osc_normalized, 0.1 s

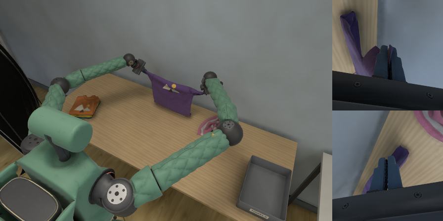R 1047 -233 308, 39 19 -90, -66 -62 -42, 4. L 1047 265 305, 56 -32 -76, 78 -11 62, 3. Base. Camera -180 -585 1332, 63 34 -70, 49 -87 1

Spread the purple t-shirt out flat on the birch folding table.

[0.000, 0.000, 0.000, 0.000, 0.000, 0.000, 0.91, 0.000, 0.000, 0.000, 0.000, 0.000, 0.000, 0.92, 0.000, 0.000, 0.000]
